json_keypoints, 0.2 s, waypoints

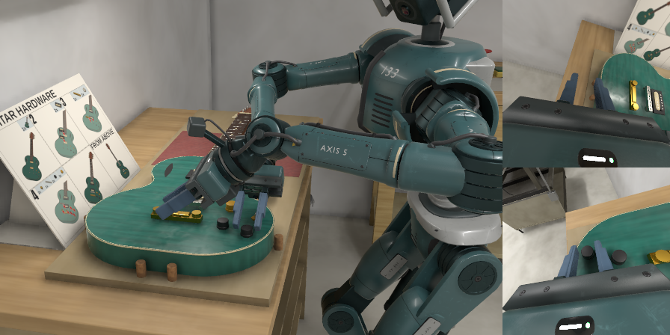R 413 249 97, 16 81 -56, 98 -20 0, 31. L 541 377 198, 79 -12 -61, -15 -99 0, 31. Base. Camera 410 1197 616, 0 -92 -39, -100 0 1
{"right": {"points": [394.1, 152.0, 164.4, 388.2, 254.1, 96.7, 438.0, 244.2, 96.5]}, "left": {"points": [447.1, 391.2, 270.6, 537.7, 351.8, 197.9, 545.3, 402.1, 197.8]}, "base": [0.0, 0.0, 0.000]}

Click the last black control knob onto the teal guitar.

{"right": {"points": [394.1, 151.9, 160.4, 388.2, 254.1, 92.7, 438.0, 244.2, 92.5]}, "left": {"points": [447.0, 391.2, 270.5, 537.7, 351.8, 197.8, 545.2, 402.1, 197.7]}, "base": [0.0, 0.1, 0.000]}
